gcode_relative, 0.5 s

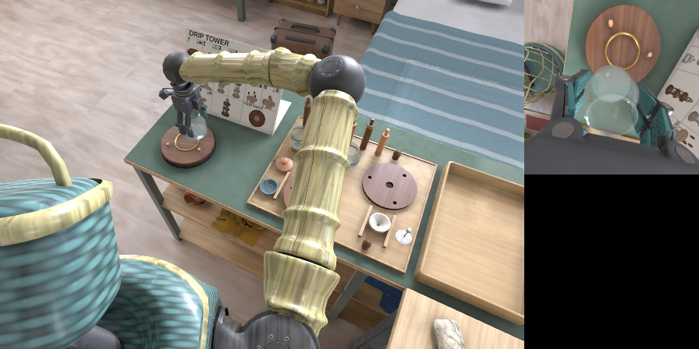R 784 58 172, -1 0 -100, 92 -39 -1, 77. Camera 1 -215 1065, 54 3 -84, 3 -100 -2

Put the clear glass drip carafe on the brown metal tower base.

G91 G1 X26.7 Y50.6 Z-43.9 A0.0 B0.0 C0.0 S67.3
